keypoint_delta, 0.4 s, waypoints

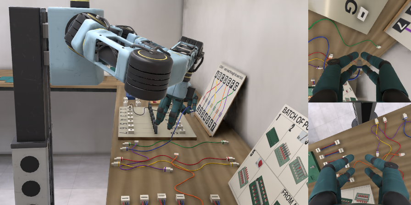R 45 308 1032, -26 97 -1, 24 7 97, 23, tips 19 -20 131, 19 20 131, -19 20 131, -19 -20 131. L 149 369 1406, 37 90 -25, 83 -20 52, 3, tips 18 10 131, 19 -10 131, -19 -14 132, -19 13 132. Base. Camera 509, 1 24 97, 100 -3 0

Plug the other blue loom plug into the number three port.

R484537604478492505468491498t500500500i500499500m500500500r500500500 L491491512477510501475501487m500518492r500482492 B500500500
